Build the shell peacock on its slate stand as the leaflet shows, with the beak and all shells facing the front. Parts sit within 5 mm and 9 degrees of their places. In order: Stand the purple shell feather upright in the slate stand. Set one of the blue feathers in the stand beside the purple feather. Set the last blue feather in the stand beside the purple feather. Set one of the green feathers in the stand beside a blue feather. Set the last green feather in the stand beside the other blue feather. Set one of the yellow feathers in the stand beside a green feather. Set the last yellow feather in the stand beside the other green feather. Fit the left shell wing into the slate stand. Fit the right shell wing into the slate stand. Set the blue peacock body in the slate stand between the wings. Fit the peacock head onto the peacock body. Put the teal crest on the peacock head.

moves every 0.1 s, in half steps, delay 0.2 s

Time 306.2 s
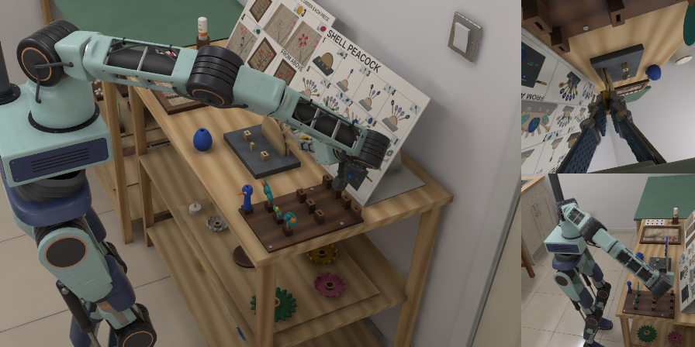C537 R535737588463550578410500457008e485659529

R493508513
R492510517
R490512518
R492510517
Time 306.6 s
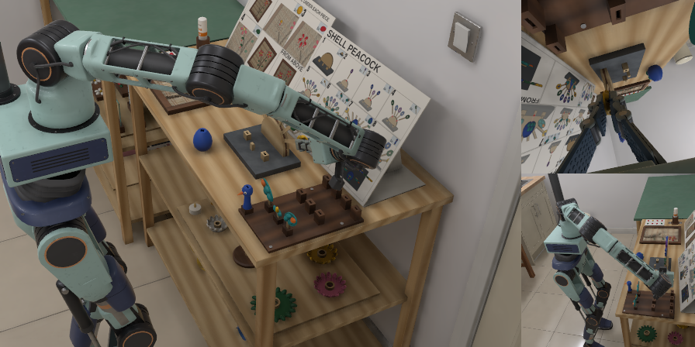C537 R534739591463550578410500457008e485659529

R494508511
hold
R499502501
hold
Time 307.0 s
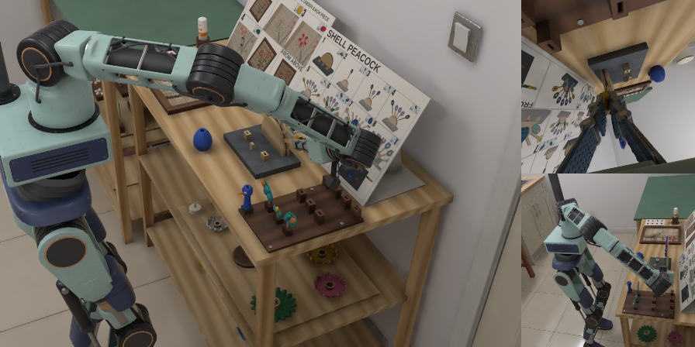C537 R533741593463550578410500457008e485658529

hold
R499502501500500500512
hold
hold
hold
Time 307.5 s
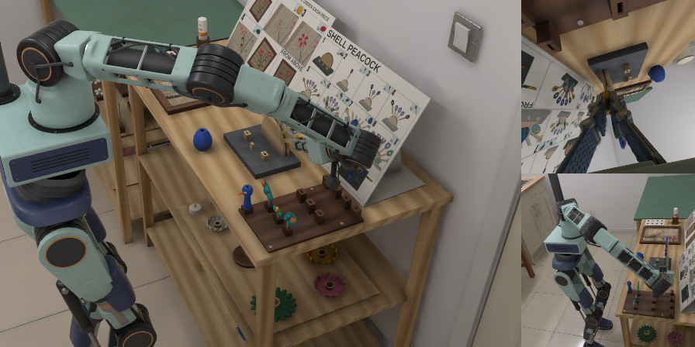C537 R533741593463549579410500457014e485659529

R507490487
R518476464
R518468445494500497500
R506470439484500493500
